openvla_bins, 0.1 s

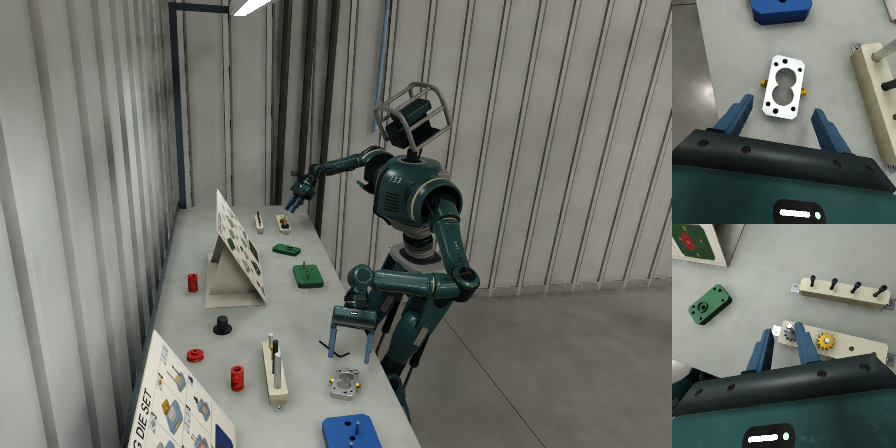R -201 -67 2187, -56 82 -14, -62 -30 72, 30. L 33 339 1280, -16 94 -30, -98 -11 17, 82. Base. Camera 817, 6 -94 -35

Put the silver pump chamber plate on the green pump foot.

129 129 130 127 127 129 70 128 128 128 128 128 128 190 128 128 128
